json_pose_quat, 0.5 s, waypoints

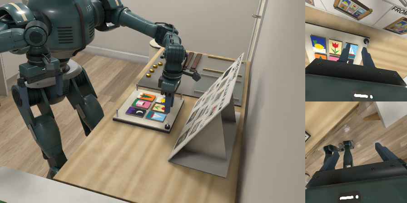R 327 -303 975, 0 -1 -100, 0 -100 1, 110. L 553 68 886, 0 0 -100, 40 -92 0, 36. Base. Camera 1136 -782 1504, -53 68 -51, 76 64 7
{"right": {"position": [0.327, -0.303, 0.975], "rotation": [0.004, 1.000, 0.000, 0.001], "gripper": 0.110}, "left": {"position": [0.553, 0.068, 0.886], "rotation": [0.001, 0.979, 0.203, 0.000], "gripper": 0.036}, "base": [0.000, 0.000, 0.000]}

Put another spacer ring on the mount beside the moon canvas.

{"right": {"position": [0.327, -0.302, 0.975], "rotation": [0.005, 1.000, 0.000, 0.001]}, "left": {"position": [0.423, 0.220, 0.885], "rotation": [0.000, 0.979, 0.204, -0.004]}}
